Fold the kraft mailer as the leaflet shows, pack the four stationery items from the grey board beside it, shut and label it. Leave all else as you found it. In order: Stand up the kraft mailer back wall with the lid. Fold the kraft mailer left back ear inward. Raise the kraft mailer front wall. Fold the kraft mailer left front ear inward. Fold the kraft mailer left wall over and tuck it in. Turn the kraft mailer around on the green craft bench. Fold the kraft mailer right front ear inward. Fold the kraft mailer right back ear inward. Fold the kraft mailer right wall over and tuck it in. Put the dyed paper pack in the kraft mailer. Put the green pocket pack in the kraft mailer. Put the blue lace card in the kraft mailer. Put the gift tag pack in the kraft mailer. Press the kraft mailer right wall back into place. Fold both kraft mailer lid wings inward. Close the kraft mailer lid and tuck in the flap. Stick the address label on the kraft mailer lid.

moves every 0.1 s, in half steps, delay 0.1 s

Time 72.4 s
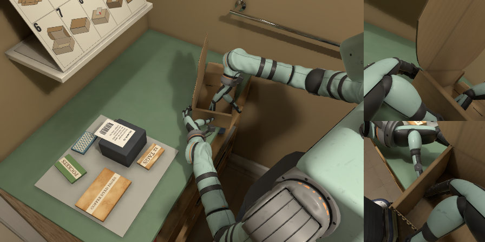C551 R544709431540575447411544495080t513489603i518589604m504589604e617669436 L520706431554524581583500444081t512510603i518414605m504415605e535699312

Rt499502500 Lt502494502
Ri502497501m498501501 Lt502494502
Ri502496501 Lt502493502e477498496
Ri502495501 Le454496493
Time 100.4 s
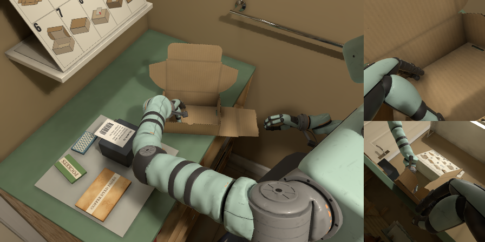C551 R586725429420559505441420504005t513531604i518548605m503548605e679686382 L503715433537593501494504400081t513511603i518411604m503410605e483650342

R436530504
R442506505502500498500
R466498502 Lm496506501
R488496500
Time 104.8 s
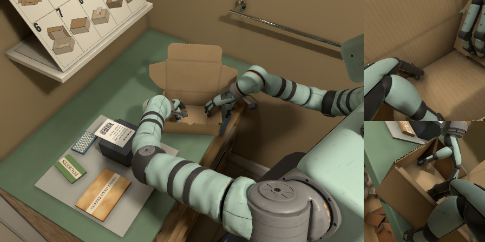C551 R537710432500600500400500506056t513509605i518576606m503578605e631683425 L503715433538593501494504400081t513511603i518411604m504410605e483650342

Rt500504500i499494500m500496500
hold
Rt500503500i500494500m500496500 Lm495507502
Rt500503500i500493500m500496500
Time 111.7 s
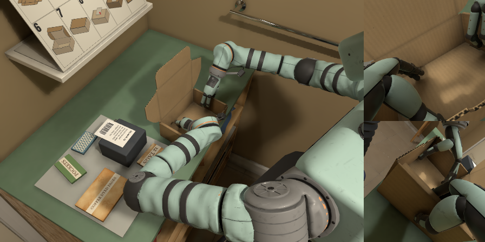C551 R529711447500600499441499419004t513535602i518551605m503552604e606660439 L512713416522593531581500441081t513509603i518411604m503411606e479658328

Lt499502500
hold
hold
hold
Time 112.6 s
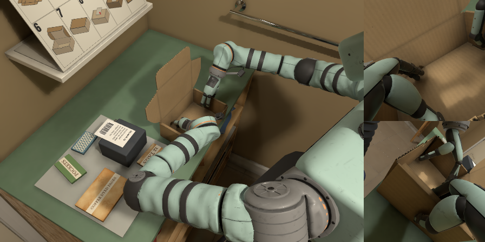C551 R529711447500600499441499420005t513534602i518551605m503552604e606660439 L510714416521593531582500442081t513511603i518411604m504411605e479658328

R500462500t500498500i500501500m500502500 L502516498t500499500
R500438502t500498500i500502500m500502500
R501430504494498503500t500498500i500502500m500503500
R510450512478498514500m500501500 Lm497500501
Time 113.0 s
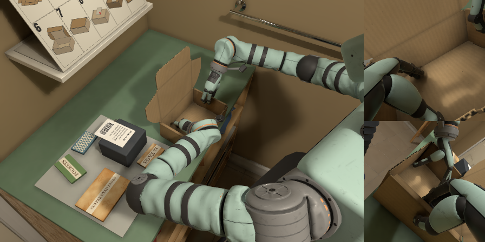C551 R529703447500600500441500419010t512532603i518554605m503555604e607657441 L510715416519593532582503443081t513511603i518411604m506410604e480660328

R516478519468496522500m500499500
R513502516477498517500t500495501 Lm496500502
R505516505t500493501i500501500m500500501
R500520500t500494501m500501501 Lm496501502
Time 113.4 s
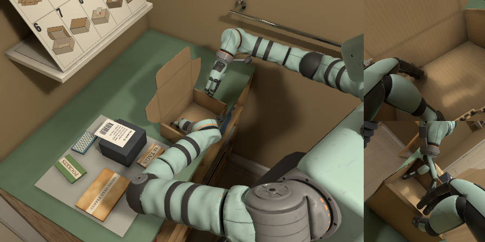C551 R531697450488598483444479420013t512529603i518555605m503555604e610657442 L510715416519593533582504443081t513510603i518411604m505410604e480660328

R498520500t500496501i499501500 Lm496501502
R500528500i499501501 Lm495501502
R500534500m500501501
R498534502
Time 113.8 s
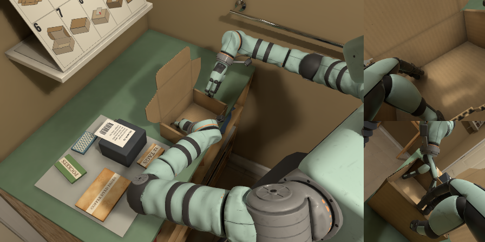C551 R531698449487597482444477420020t512523604i518556604m503555604e609657441 L510715416519593533582504443081t513510603i518411604m505409605e480660328

R498534502 Lm495503502
R498534502503500495500i500502502m501502502
Lm495504501
Lm495505501
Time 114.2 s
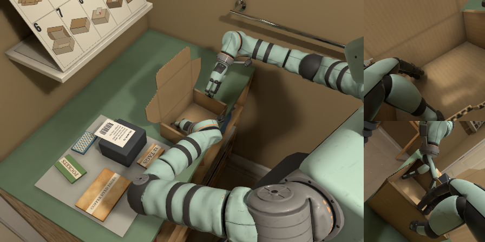C551 R532698449486597481444476421020t512523604i518556605m503556604e609657441 L511715416519593533582504443081t513510603i518411604m504408605e480660328

Rm501502502 Lm494505501
R498534500 L496510503
R498526500 L494488503
R498516500i499502501 L493462503495502495500m495505502
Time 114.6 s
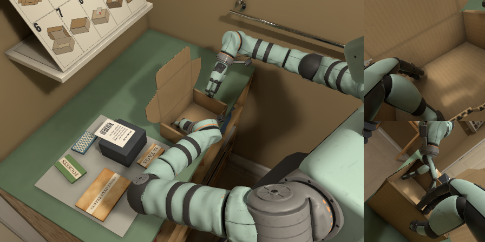C551 R532698450486597480444476421021t512523604i518556605m504556605e609657441 L511715416519593532582503442081t513510603i518411604m503409605e480660328

Ri499502501 L492440500494514509500m500502500e479452508
R500516498 L489432494490526524500m504498499
L490432490490534532500
Rm499501502 L489436486488536535500t500496501i500506501m503501499
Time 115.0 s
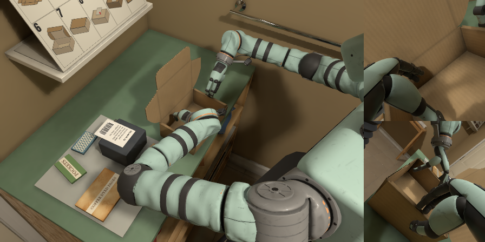C551 R532698450487597481444477420021t512523604i518557606m504557605e609657442 L508702415512596525573509432081t513510603i518411604m502412606e476651329

L486446480488536535500t500490502i500512501m501508500
R500516498504500497500 L485460472489536537500t500487501i500514501m501512500
L482476461489536537500i500512500m500512500e479454477
Ri500502500 L480488451488536535500t500494499i500512500m500512500
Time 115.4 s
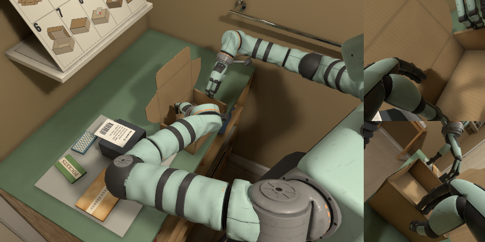C551 R532698450487597481444477420021t512523604i517556606m504556605e609657442 L505693411493598518550519416068t513501606i518422605m503419605e472639328

L482496447488536535500t500495499i500511500m500512500
L484500450490532532500t500490500i500512500m500512500
L490516469494520520500t500490500i500508500m500512500
Rm499502502 L496532491t500490500i500506500m500505500
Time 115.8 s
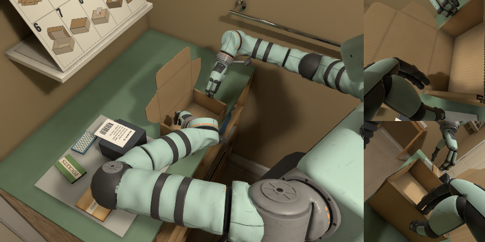C551 R531698450487597482444477420021t512523604i518556605m504556605e610657442 L500692399470594516518522404040t513490605i518439606m503436605e468633320

Ri500502500m499503502 L498532500t500490500m500505500
L500524502t500497499i500505499m500503499
L500520500t501487497i500510497m500508498
L500520500t500499500i500501500m500501500e503508504
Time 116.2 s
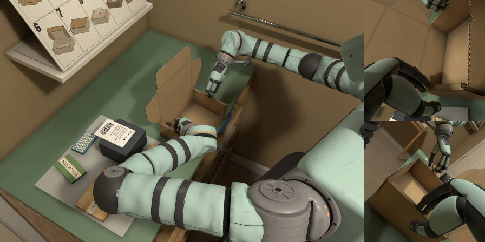C551 R531698450487597482444477420021t512523604i517557605m504556605e610657442 L500698399469594515517521404025t513481604i518444605m503443605e468636319

L500518498t500491498i500505499m500501500
Lt500496499
Lt500502501i501499501m500499501
hold
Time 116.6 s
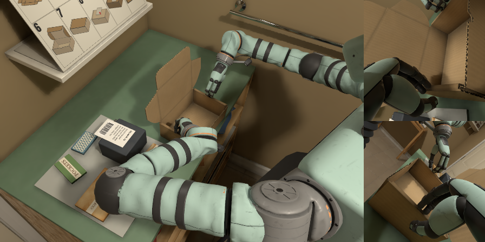C551 R532698450487597482444477420021t512523604i517557605m503556605e609657442 L500698399469593517516523404016t513473603i517445605m503445605e468637319

Ri501500501
hold
R498512500t501497500i501503500m500506502 L496510499
R500490502504498499500t501491500i501510500m500513502 L498492498i502500501
R507464503505494503500t500486500i501518499m500521501 L497472496495496497500t500503500i502498501m500498500
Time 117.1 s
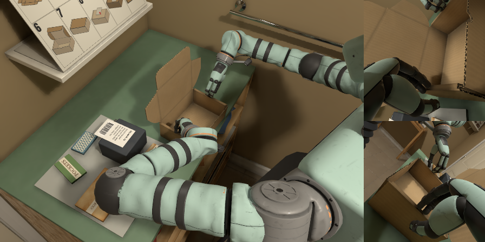C551 R532698450487597482444478420022t512522604i518557606m503557605e609657442 L500698399469594517516523404022t513478605i517443605m503443606e468637319

R522438506507480515500t500485500i500515499m500517499 L492454481498480492500t500508500i501492500m500492500
R538426507511466526500i499508500m500507499 L486450460499464486500t500502500i499499500m500498500
R544428504514460532500i499502500m500500499e530476517 L471462444499460482500t500505500i499496500m500495500e489474463
R541438502515458534500 L453478438499462484500t500509500i499492500m500492500e488468445
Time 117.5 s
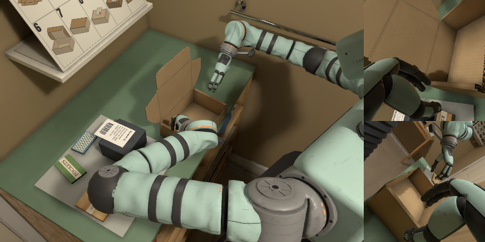C551 R534690452481597484455477414054t513508604i518574605m503576606e615653445 L498692396472595512527520406031t513482605i519438606m503439606e467633316

R535446501513458534500m500498500 L437492435499464486500t500514500i500486500m500486500
R531452502512460532500m500499500 L426500433499466486500t500517499i500483499m500483499
R520470500508476519500 L423502429499470486500t500518499i500483499m500483499
L423502427500470488500t500515498i500486498m500485499
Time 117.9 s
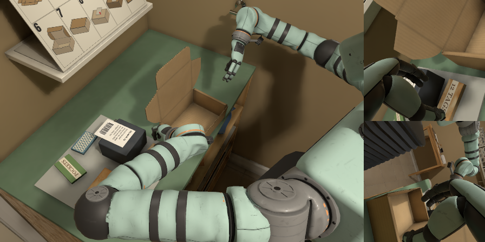C551 R542675453459590486493482402057t513505604i518574605m503574605e622648448 L485689381483598505557514419057t513495605i518425606m503425606e465627301

R502496498500498500500 L425502429500470488500
L426504431500470488500m500495500e512462437
L425516437498474490500t500502500e513470449
L426528443498478492500i500499500
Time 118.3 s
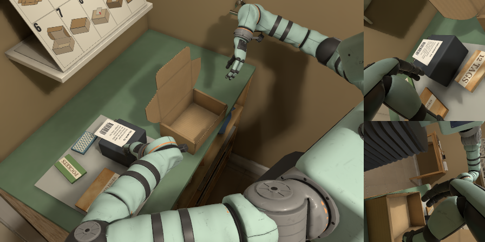C551 R543674453458589485497483402057t513505604i518574605m503574605e623647449 L469690365492600502575507434081t513509603i518412604m503411605e467619283

L424536445498482492500
L431538448499484494500
L457522467502490498500
L488506488
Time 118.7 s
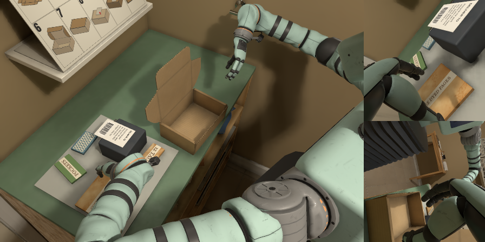C551 R543674453458589485497482402057t513505604i518574605m503574605e623647449 L452698354498600500584502445081t513511603i518410604m503410605e469617275

hold
hold
hold
hold
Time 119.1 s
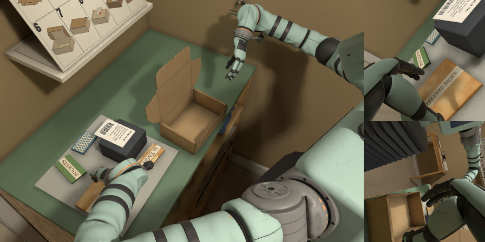C551 R543674453458589485497482402057t513505604i518574605m503574605e623647449 L450699352499600501584502446081t513511603i518411604m503410605e470618274

R506496497
hold
hold
hold
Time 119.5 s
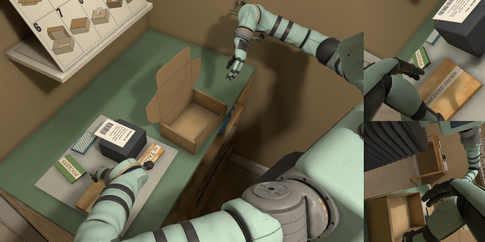C551 R544674453458589485497482402057t513505604i518574605m503574605e623647449 L450699352498600501584502446081t513511603i518411604m503410605e470618274

B503499502
B513496510
B526493520
R498504509 L498500509498500498500 B533491526
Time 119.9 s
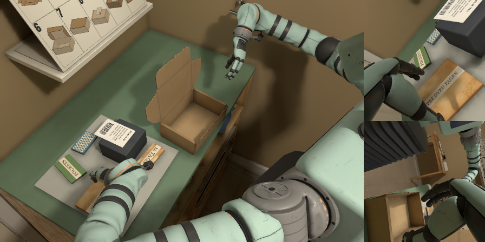C551 R542673453458589485498483401057t513505604i518574605m503574605e620647452 L450698352498600502585502448081t513511603i518411604m503410605e469618275

B531491524
B519494514
hold
hold
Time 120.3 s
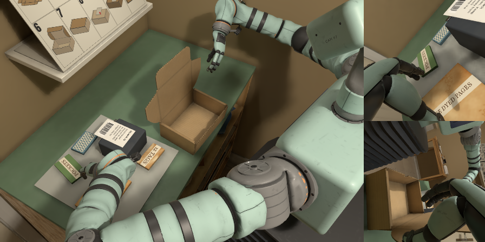C551 R526676464460590481504481402057t513505604i518574605m503574605e607647464 L441700357500600500588500453081t513511603i518411604m503410605e468618279

hold
hold
hold
hold
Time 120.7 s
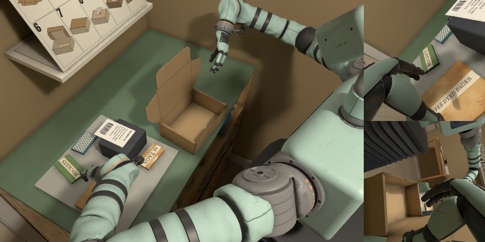C551 R529673460458589483505483402057t513505604i518574605m503574605e608647464 L444698353498600501588502453081t513511603i518411604m503410605e468617278

L500498502
hold
hold
hold
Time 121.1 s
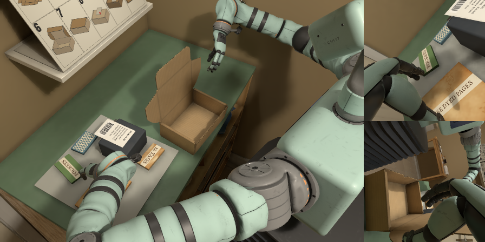C551 R528674462459589482504482402057t513505604i518574605m503574605e608647464 L442699355499600500588501453081t513511603i518411604m503410605e468617278

Lt500501500i500499500
Lt500506497i500493496m500496498
Lt499513493i500484491m500489494
Lt500517489i500483489m500483489
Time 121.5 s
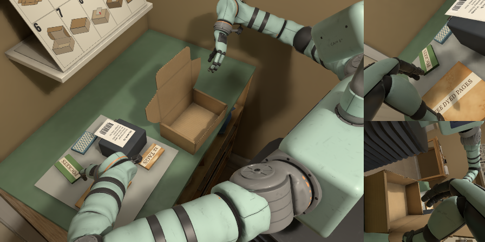C551 R528674462459589482504482402057t513505604i518574605m503574605e607647464 L443699354499600501588501453081t512511603i518410604m503410605e468618278

Lt499514489i500485488m500487491
Li500490491m500490492
hold
Lt501502498m500497497
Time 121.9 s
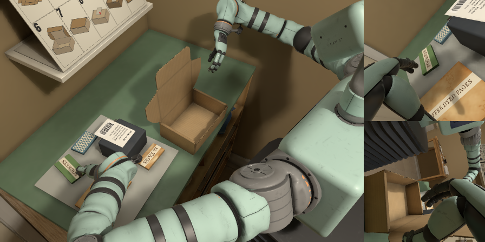C551 R528674462459589482505482402057t513505604i518574605m503574605e608647464 L443699354499600501588501453081t511530591i518392593m503392594e468617278

Lt502500500i500501501m500501501
L502524498t501496504i500506504m500505504
L501566496i500506504
L501578496t500496504m500504503
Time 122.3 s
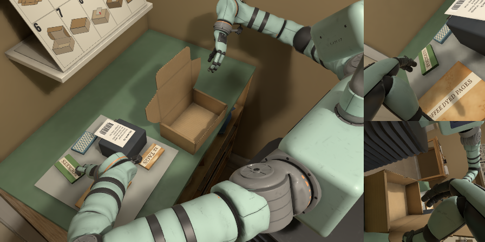C551 R528674462459589482505482402057t513505604i518574605m503574605e607647464 L443701354499600500588501453081t513530591i518392592m503392593e467619279

L501562496t500499500i500502501m500501500
L502536498t500493504i500506503m500503501
Lt500499500i500499499m501500500
Lt500497501i500502501m500503501
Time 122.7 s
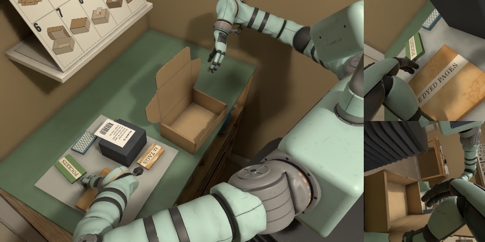C551 R528674462459589482505482402057t513505604i518574605m503574605e608647464 L442715354499600500588501453081t513525594i518398595m503396595e466628282

Lt500502499i500497499m500499500
Lt500499501i500500501m500501501
L502498500t500494504i500504502m500502501
Lt500490506i500508504m500505502
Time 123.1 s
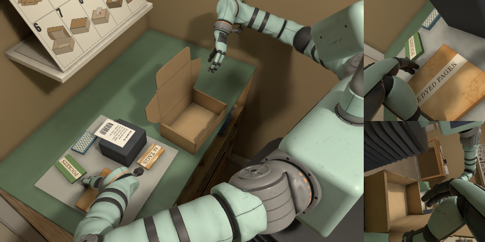C551 R528674462459589482504482402057t513505604i518574605m503574605e608647464 L443715354499600501588501453081t513523595i518397595m503397596e466628282

L500498500t500503498i500498499m500498499
Lt500507496
Lt500508495i500494497
Lt500503498i500498499
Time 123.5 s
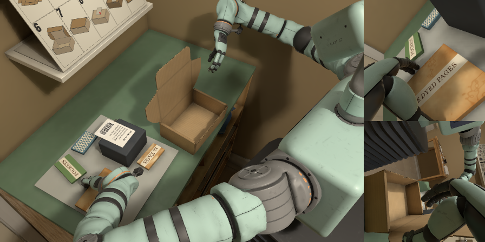C551 R528674462459589482505482402057t513505604i518574605m503574605e607647464 L442715354499600501588501453081t513524595i518397595m503396596e466628282

hold
Lt500497502i500505503m500503503
Lt500493505i500510507m500509506
Lt500488507i500513508m500512508
Li500513507m500513507
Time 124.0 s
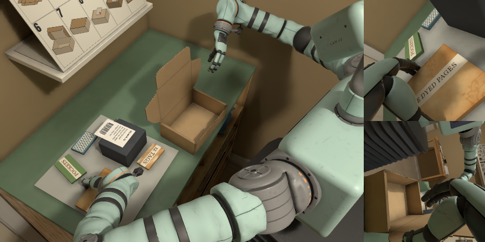C551 R528674462459589482505482402057t513505604i518574605m503574605e608647464 L442715354499600501588501453081t513522597i518401599m503401600e466628282

Lt500496502i500504501m500506502
Lt500500499i500506502m500500498
Lt500495501i500508502m500501498
Lt500491503i499510503m500502499
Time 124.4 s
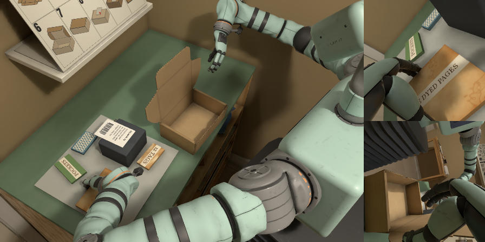C551 R528674462459589482504482402057t513505604i518574605m503574605e608647464 L442715354499600501588502453081t513521598i518404601m503405602e466628282

hold
Lt500490503i500511504m500505502
Lt500491503
Li500512505
hold
L502496500
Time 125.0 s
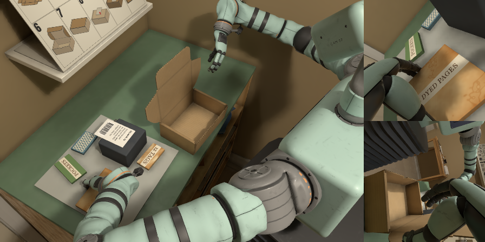C551 R528674462459589482505482402057t513505604i518574605m503574605e607647464 L442715354499600501588502453081t513518599i518404601m503405602e466628282

L502484500
L502468500
L502446500
L502436500
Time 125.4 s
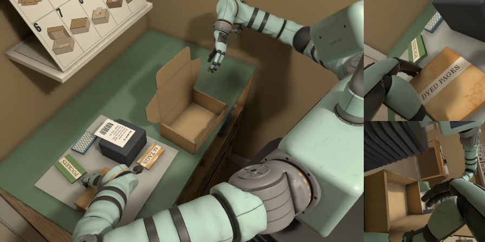C551 R528674462459589482505482402057t513505604i518574605m503574605e607647464 L442711354499600501588501453081t513518599i518405601m503405602e466626281

L502456498
hold
Lt498492503
hold
